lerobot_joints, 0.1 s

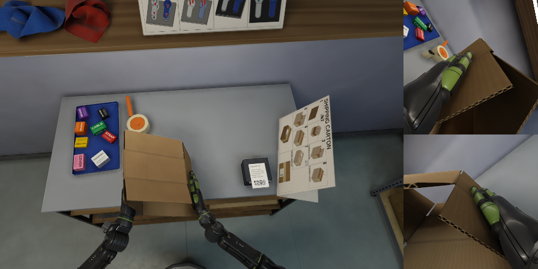R joints 22 38 -49 110 -15 -28 139, 525 -52 107, 41 88 -24, 91 -42 0, 29, tips 54 104 75, 27 143 97, 5 153 102, -18 145 98, -40 122 85. L joints 25 30 -36 123 -6 -43 146, 536 60 270, 53 -84 13, -84 -51 19, 31, tips 58 -102 75, 27 -143 97, 5 -153 103, -16 -144 98, -39 -123 85. Torso joints 458. Base. Camera 244 -113 1237, 44 -5 -90, -9 -100 1
{"right_j1.pos": 22.5, "right_j2.pos": 37.6, "right_j3.pos": -49.0, "right_j4.pos": 109.8, "right_j5.pos": -14.7, "right_j6.pos": -27.5, "right_j7.pos": 138.7, "right_grip.pos": 30, "right_thumb_x.pos": 54.3, "right_thumb_y.pos": 104.0, "right_thumb_z.pos": 75.2, "right_index_x.pos": 26.7, "right_index_y.pos": 143.3, "right_index_z.pos": 96.8, "right_middle_x.pos": 4.5, "right_middle_y.pos": 153.1, "right_middle_z.pos": 101.9, "right_ring_x.pos": -17.7, "right_ring_y.pos": 145.2, "right_ring_z.pos": 97.6, "right_little_x.pos": -39.9, "right_little_y.pos": 122.4, "right_little_z.pos": 85.5, "left_j1.pos": 25.4, "left_j2.pos": 30.4, "left_j3.pos": -36.2, "left_j4.pos": 123.3, "left_j5.pos": -6.5, "left_j6.pos": -43.3, "left_j7.pos": 146.3, "left_grip.pos": 32, "left_thumb_x.pos": 57.8, "left_thumb_y.pos": -102.4, "left_thumb_z.pos": 75.0, "left_index_x.pos": 27.0, "left_index_y.pos": -143.3, "left_index_z.pos": 96.9, "left_middle_x.pos": 5.5, "left_middle_y.pos": -152.9, "left_middle_z.pos": 102.6, "left_ring_x.pos": -16.5, "left_ring_y.pos": -144.4, "left_ring_z.pos": 97.5, "left_little_x.pos": -39.4, "left_little_y.pos": -123.1, "left_little_z.pos": 85.3, "t1.pos": 457.7, "forward.pos": 0.0, "left.pos": 0.0, "turn_left.pos": 0.0}

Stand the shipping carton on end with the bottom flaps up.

{"right_j1.pos": 23.7, "right_j2.pos": 37.5, "right_j3.pos": -50.6, "right_j4.pos": 111.2, "right_j5.pos": -14.7, "right_j6.pos": -31.8, "right_j7.pos": 136.6, "right_grip.pos": 32, "right_thumb_x.pos": 56.4, "right_thumb_y.pos": 103.1, "right_thumb_z.pos": 75.5, "right_index_x.pos": 26.7, "right_index_y.pos": 143.0, "right_index_z.pos": 97.2, "right_middle_x.pos": 4.4, "right_middle_y.pos": 152.7, "right_middle_z.pos": 101.9, "right_ring_x.pos": -17.6, "right_ring_y.pos": 145.2, "right_ring_z.pos": 97.7, "right_little_x.pos": -40.3, "right_little_y.pos": 122.7, "right_little_z.pos": 85.2, "left_j1.pos": 29.7, "left_j2.pos": 27.8, "left_j3.pos": -37.0, "left_j4.pos": 122.8, "left_j5.pos": -4.0, "left_j6.pos": -45.2, "left_j7.pos": 147.0, "left_grip.pos": 32, "left_thumb_x.pos": 57.8, "left_thumb_y.pos": -102.4, "left_thumb_z.pos": 75.9, "left_index_x.pos": 26.9, "left_index_y.pos": -143.2, "left_index_z.pos": 97.1, "left_middle_x.pos": 4.3, "left_middle_y.pos": -152.2, "left_middle_z.pos": 103.0, "left_ring_x.pos": -17.8, "left_ring_y.pos": -142.7, "left_ring_z.pos": 99.2, "left_little_x.pos": -40.4, "left_little_y.pos": -122.1, "left_little_z.pos": 86.3, "t1.pos": 456.5, "forward.pos": 0.2, "left.pos": 0.0, "turn_left.pos": 0.0}
